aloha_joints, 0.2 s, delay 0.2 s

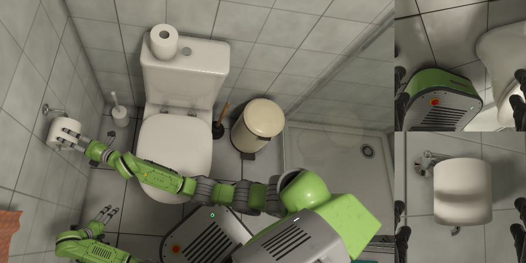R joints -35 25 18 74 148 58 -9, 708 176 730, 86 34 -37, -28 -28 -92, 126, tips 18 -75 147, 18 74 146, -18 74 147, -18 -74 147. L joints 30 -24 76 41 152 133 -132, 419 289 495, -1 -42 -91, 55 -76 34, 126, tips 18 74 147, 18 -74 147, -18 -74 147, -18 74 147. Torso joints 388. Camera 239 147 1762, 19 -32 -93, -65 -75 12
[0.519, -0.419, 1.322, 0.722, 2.658, 2.329, -2.306, 1.00, 0.018, 0.074, 0.147, 0.018, -0.074, 0.147, -0.018, -0.074, 0.147, -0.018, 0.074, 0.147, -0.611, 0.432, 0.310, 1.287, 2.587, 1.009, -0.149, 1.00, 0.018, -0.075, 0.147, 0.018, 0.074, 0.146, -0.018, 0.074, 0.147, -0.018, -0.074, 0.147, 0.388]

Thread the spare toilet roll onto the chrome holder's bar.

[0.518, -0.417, 1.320, 0.721, 2.659, 2.327, -2.304, 1.00, 0.018, 0.074, 0.147, 0.018, -0.074, 0.147, -0.018, -0.074, 0.147, -0.018, 0.074, 0.147, -0.636, 0.209, 0.469, 1.562, 2.515, 1.265, -0.276, 1.00, 0.018, -0.074, 0.147, 0.018, 0.074, 0.147, -0.018, 0.074, 0.147, -0.018, -0.074, 0.147, 0.388]
